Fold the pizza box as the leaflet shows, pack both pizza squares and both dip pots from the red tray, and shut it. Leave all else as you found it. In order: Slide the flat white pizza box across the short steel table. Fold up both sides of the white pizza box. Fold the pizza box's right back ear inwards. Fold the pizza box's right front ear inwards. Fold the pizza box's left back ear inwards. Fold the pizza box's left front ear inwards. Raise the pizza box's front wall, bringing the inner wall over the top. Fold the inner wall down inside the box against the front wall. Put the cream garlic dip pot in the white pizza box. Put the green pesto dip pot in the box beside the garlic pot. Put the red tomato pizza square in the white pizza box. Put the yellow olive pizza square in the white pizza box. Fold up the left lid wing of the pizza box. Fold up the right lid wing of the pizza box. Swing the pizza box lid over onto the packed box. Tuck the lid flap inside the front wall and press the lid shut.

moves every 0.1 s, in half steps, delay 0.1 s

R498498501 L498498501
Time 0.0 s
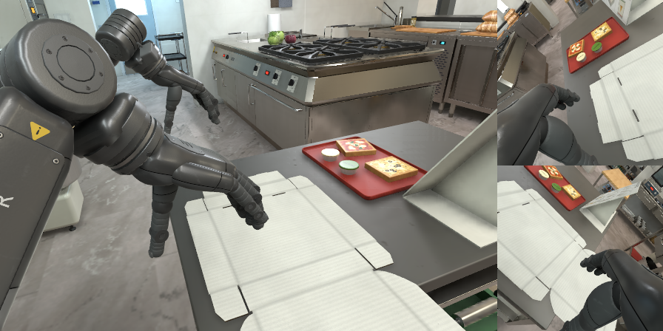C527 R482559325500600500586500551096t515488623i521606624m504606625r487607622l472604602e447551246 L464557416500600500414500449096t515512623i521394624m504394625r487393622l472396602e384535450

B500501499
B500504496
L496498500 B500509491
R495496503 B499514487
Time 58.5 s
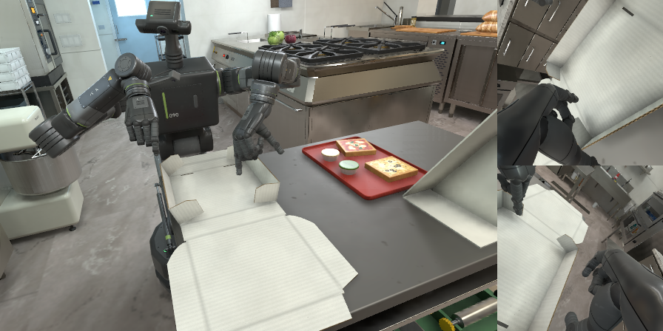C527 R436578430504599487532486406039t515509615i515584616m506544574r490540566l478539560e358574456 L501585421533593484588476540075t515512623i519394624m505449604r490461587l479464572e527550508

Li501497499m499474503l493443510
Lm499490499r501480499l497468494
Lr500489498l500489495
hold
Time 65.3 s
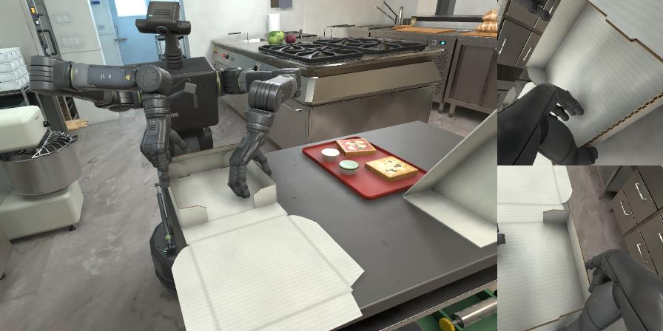C527 R448590428524595519473526407072t520487622i513606623m506544574r490540566l478539560e366534461 L498601419532593482588478541056t515490624i519424624m504415625r488419621l472417609e528558507

R504506498t497504501i507496502
Rt496504501
Rt495505501i507497502
R503504501498494501500t494505501i507497501 L498514505
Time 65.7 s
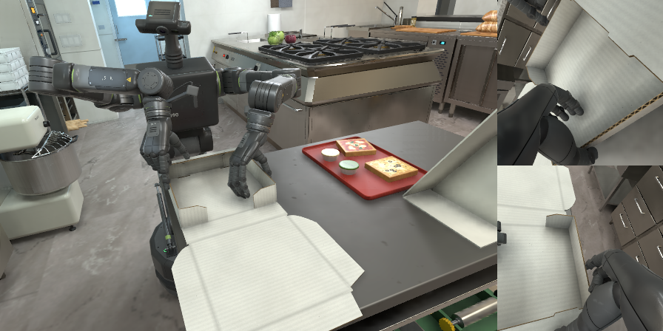C527 R448591427521596515477520405072t521487622i514604624m506544574r490540566l478539560e366534461 L498601419532593482588478541056t515490624i519424624m504414625r488419621l472417609e528558507

R499504498496490500500 L498510505
R494506497496486500500t494504501 L498504505i502489501
R490506498496492500500i506499500 L500502504t500502500i502488501m500498500r500497500l500496500
R489504501498498501500t494505501i506502500 L503502505t500506500i502486501m500495500r500492500l500493500
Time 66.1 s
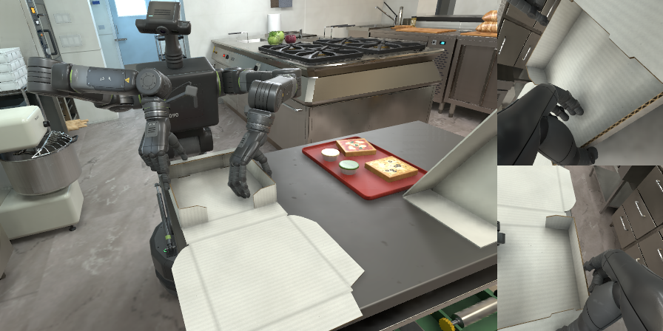C527 R447591426521597515480519404069t519488622i516601625m506544574r490540566l478539560e364535461 L498601419532593483588477541056t515490624i519423624m504414625r488419621l472417609e528558507

R493504504498502501500i505504499 L504502507t500509500i502485500m500493500r500489500l501492499
Rt494505500i504505498 L504502507i502485500r500491500l501496499
Rt493504500i503504498 Li503485500l500496499
R498506501i502505498 Li503485499
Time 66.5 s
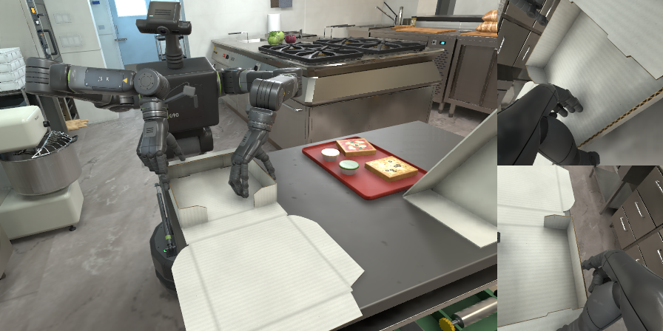C527 R446592426521597514479518404069t517489622i520602625m506544574r490540566l478539560e363535461 L499600420532593483588477541071t515498624i519415625m504408625r488407622l473409608e529558508

R498510501492498502500 Li503485499
R500514500488496502500i501506498 L498508501i503486498l500499500
R498520501484496504500i500506498 Li503487498
R499524503485498506500t495504500i499505498 Li503487498
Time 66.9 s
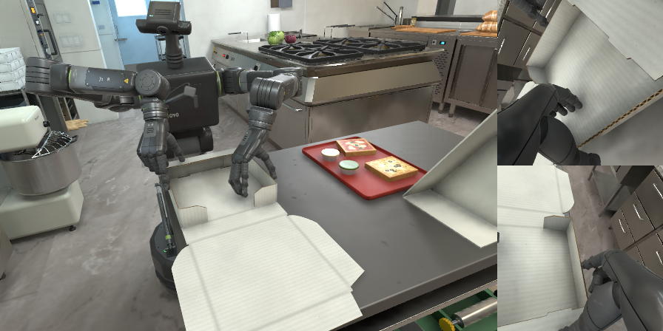C527 R446592426521597511480515403070t516489622i520604625m506544574r490540566l478539560e363535461 L499600420532593483588477541075t515499624i520410626m504407625r488407622l472406607e529557508

Ri496501499
Ri495498500
hold
hold
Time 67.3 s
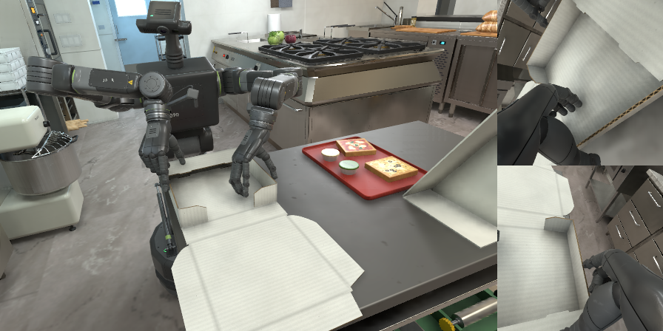C527 R446593425519598506480510403070t515488622i517605624m506544574r490540566l478539560e364535461 L500600420532593483588477541077t515499624i521407625m504407625r488407622l473407608e528558508

hold
hold
hold
hold
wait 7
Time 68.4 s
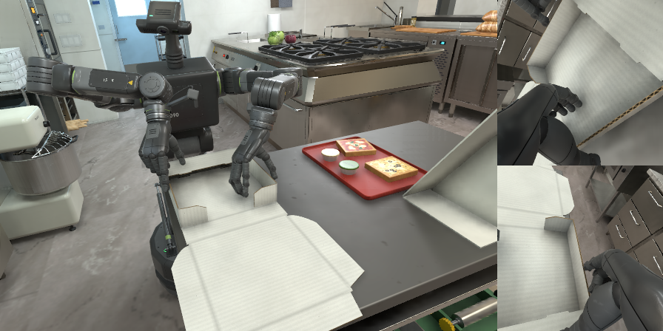C527 R446593425519598507480511403069t515488622i515602625m506544574r490540566l478539560e364535461 L500600420531593483589478541077t515499624i521407625m504407625r488407622l473407608e528558508

hold
Rt497504501
hold
hold
Rt497505501
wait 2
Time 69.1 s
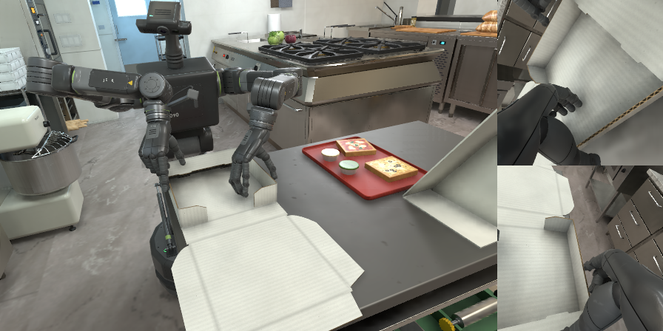C527 R446593425519598507480510403070t515488622i515602625m506544574r490540566l478539560e364535461 L500600420531593483589478541077t515499624i521407625m504407625r488407622l473407608e528558508

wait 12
Rt498504501
hold
hold
R495512503i500503499
hold
